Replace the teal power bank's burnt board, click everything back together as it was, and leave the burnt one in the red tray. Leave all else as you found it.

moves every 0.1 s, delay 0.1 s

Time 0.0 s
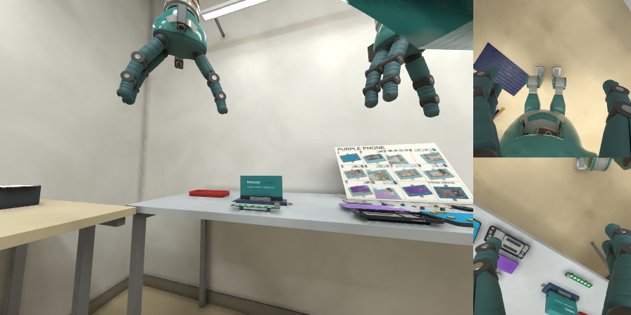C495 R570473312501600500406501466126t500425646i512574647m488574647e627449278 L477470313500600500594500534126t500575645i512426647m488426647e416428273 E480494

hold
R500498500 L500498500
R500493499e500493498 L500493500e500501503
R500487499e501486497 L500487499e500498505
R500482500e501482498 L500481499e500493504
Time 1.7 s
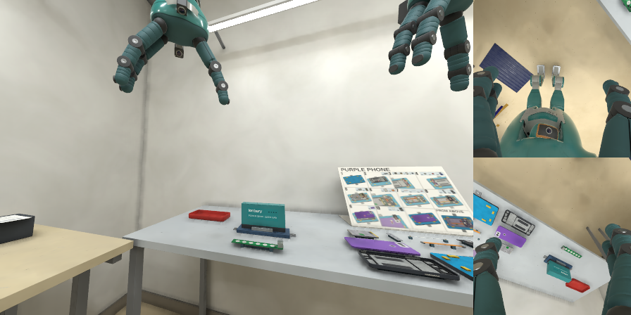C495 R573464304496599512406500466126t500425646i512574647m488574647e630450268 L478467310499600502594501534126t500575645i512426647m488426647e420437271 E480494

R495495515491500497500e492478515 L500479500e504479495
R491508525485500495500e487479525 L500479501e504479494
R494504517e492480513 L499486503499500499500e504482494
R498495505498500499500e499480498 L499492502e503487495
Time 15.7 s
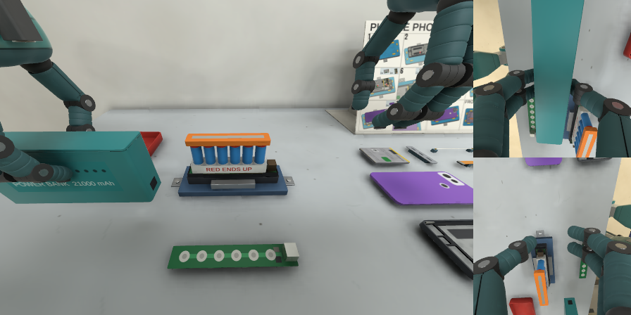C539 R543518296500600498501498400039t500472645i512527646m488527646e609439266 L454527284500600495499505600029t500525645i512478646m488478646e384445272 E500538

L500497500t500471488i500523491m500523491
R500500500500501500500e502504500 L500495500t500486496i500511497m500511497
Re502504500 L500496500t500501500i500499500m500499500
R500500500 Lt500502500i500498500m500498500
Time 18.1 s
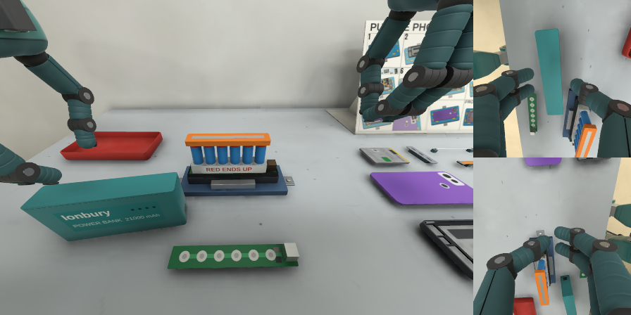C539 R543518296500600498500498400004t500490645i512510646m488510646e609440266 L454525284500600495499505600045t500532645i512469647m488469647e384445271 E500538

Rt500504500i500496500m500496500
Rt500499500i500499500m500499500
Rt500508496i500494497m500494497
Rt500518490i500486493m500486493
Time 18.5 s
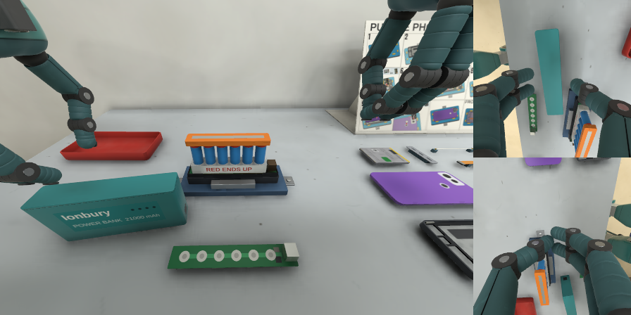C539 R543518296500600498500498400000t500493645i512506646m488506646e609440266 L454525284500600495499505600045t500532645i512469647m488469647e384445271 E500538

Rt500527482i500478488m500478488
Rt500523485i500481490m500481490
Rt500516491i500487494m500487494
R501499500t500508495i500493497m500493497
R503499501501500499500t500502498i500498499m500498499
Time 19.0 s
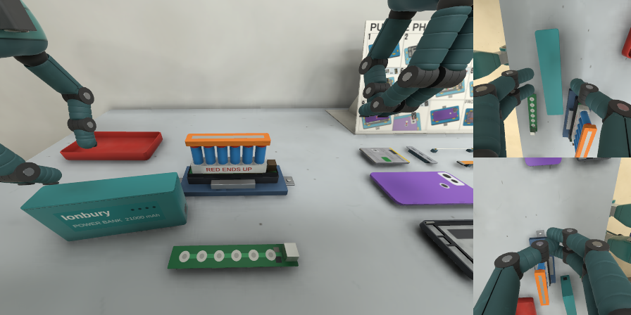C539 R543518296500600498500498400000t500500642i512502644m488502644e609440266 L454525284500600495499505600045t500532645i512469647m488469647e384445271 E500538

R506498502501500498500t500496501i500503501m500503501
R508497502501501498500t500496501i500503501m500503501
R510496503502502497500e501492496
R513495504502502497500e501488494
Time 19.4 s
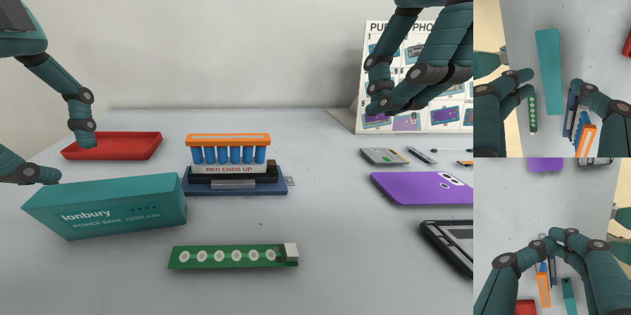C539 R545517297502600500500500400000t500497643i512504645m488504645e610439266 L454525284500600495499505600045t500532645i512469647m488469647e384445271 E500538

R515494504502501496500e502487493
R517493504502502496500e503488492
R519493505503503495500e505489491
R521491505504503495500e505487490
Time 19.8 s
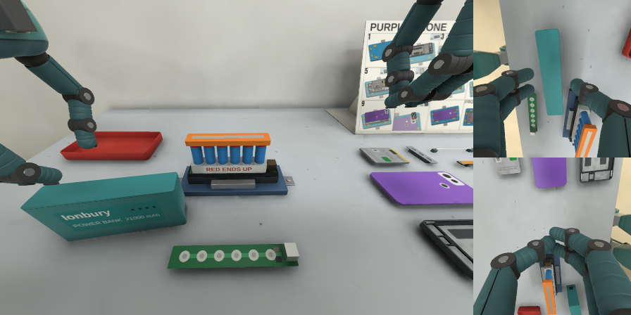C539 R552515299508600503497503400000t500495643i512505646m488505646e611434263 L454525284500600495499505600045t500532645i512469647m488469647e384445271 E500538

R523491504503504495500t500500501e505488489
R525488505503504495500e505486486 Le501498500
R526488505503504495500e506486485
R527489503503505495500t500501500i500499500m500499500e507488484
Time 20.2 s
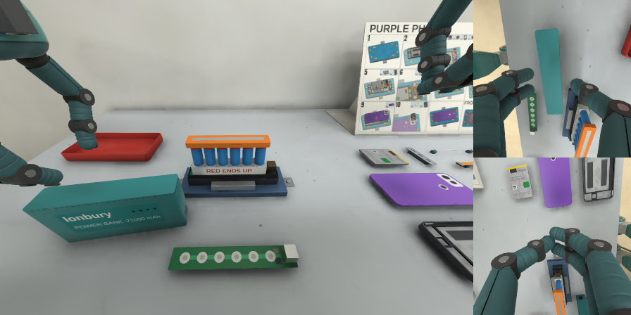C539 R562511301515599508492509401000t500495644i512505646m488505646e613429257 L454525284500600495499505600045t500532645i512469647m488469647e384444271 E500538

R528485503504506496500e508487481 L500498501
R529487501504506496500e508489481
R529487500503507496500e508490481
R529487498503507497500t500501500e509492479
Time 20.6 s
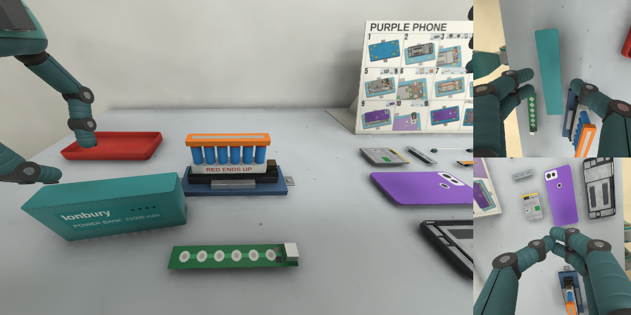C539 R575505302522597511484515402000t500496644i512505646m488505646e617423250 L454525284500600495499505600045t500532645i512469647m488469647e384444271 E500538

R528488497503507498500e510495479
R527489496503507499500e511497478
R526491495503507500500e511499479
R524493494502507501500e511502480
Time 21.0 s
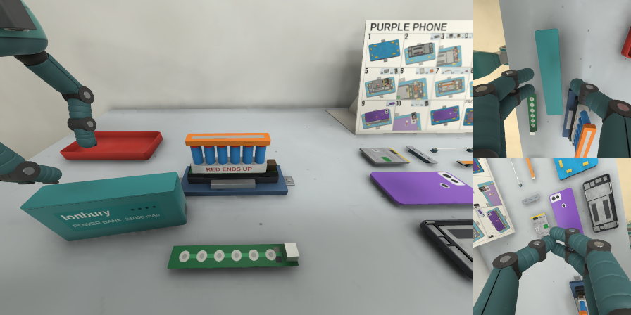C539 R587499301526596513474520405000t500496644i512505646m488505646e621421240 L454525284500600495499505600045t500532645i512469647m488469647e384444271 E500538

R522495494502506502500e510503481
R519498493501506502500e512507482
R515499493501505503500e512509484
R512503492500505504500e511511486
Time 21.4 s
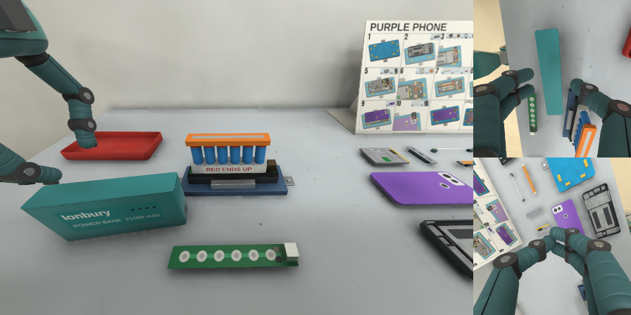C539 R597496298525596514464522409000t500496644i512505646m488505646e627423231 L454525284500600495499505600045t500532645i512469647m488469647e384444271 E500538

R509505493500504505500e511513488
R505506494500503506500e511515490
R501507495500502506500e509515493
R498510496499500506500e508517497
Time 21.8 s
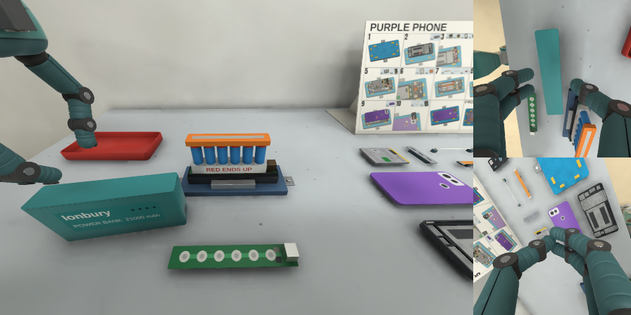C539 R601498295518597513457520412000t500496644i512505646m488505646e632429226 L454525284500600495499505600045t500532645i512469647m488469647e384444271 E500538

R494511497498499506500e508519500
R491510497498499506500e507518502
R487511498498498506500e508518505
R484510499498496506500e505518508
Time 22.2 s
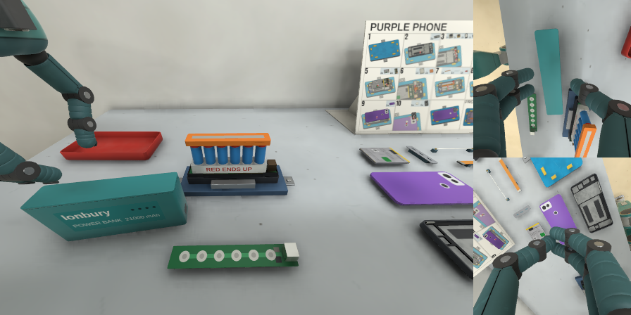C539 R599502293509599511456514411000t500496644i512505646m488505646e635437225 L454525284500600495499505600045t500532645i512469647m488469647e384444271 E500538

R480510501498495507500e504518511
R480510500497494506500e502516513
R479507500497494504500e502514514
R478508500497493504500e499511517
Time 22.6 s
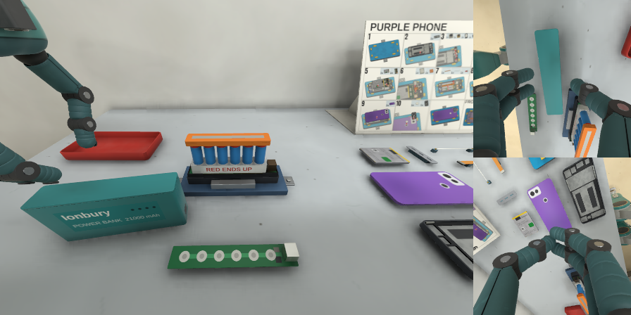C539 R592507293499600508460507408000t500496644i512505646m488505646e637444229 L454525284500600495499505600045t500532645i512469647m488469647e384444271 E500538

R478506501498493503500e498508517
R478506500498492503500e497507517
R479504499498492502500e496506517
R480503499498492501500e495504519
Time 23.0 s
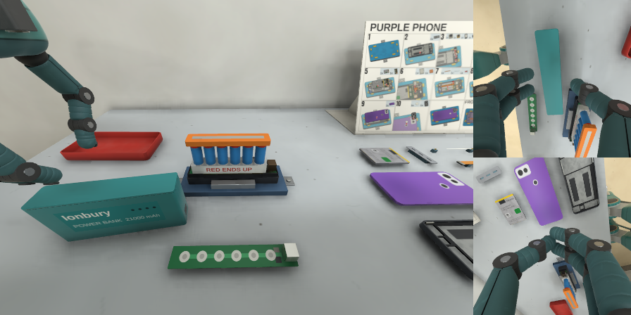C539 R582510293494600504470502405000t500496644i512505646m488505646e636449237 L454525284500600495499505600045t500532645i512469647m488469647e384444271 E500538

R481502499498492500500e494501519
R482501499498493500500e494499517
R484502498498493500500e493498516
R486500498499493499500e493498515
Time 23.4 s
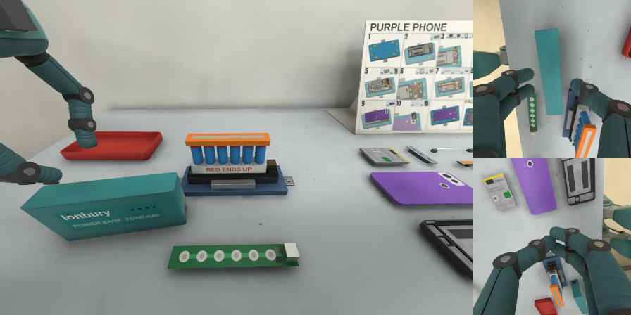C539 R574511293493600500481498402000t500496644i512505646m488505646e634449245 L454525284500600495499505600045t500532645i512469647m488469647e384444272 E500538

R487500498499493498500e494497514
R488501497498494498500e493496514
R490498498499494498500e493492511
R492500498499495498500e494495510
